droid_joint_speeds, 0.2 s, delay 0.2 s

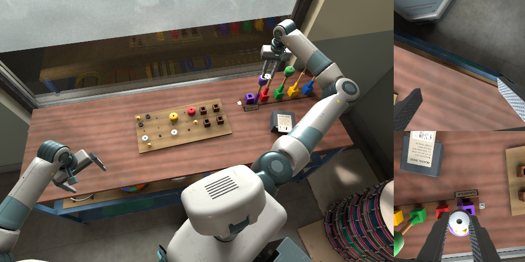R joints 97 92 -84 89 -90 102 -137, 416 -721 295, 0 1 -100, 73 69 1, 33. L joints 91 46 -86 110 -88 94 -116, 570 234 253, 0 0 -100, 0 100 0, 128. Torso joints 744. Base. Camera 42 91 1176, 37 -32 -87, -67 -74 -1

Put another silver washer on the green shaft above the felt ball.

[-0.09, -0.13, 0.10, -0.90, -0.18, -0.07, -0.60, 0.82, 0.00, 0.00, 0.00, 0.00, 0.00, 0.00, 0.00, 0.00, 0.000, 0.000, 0.000, 0.00]
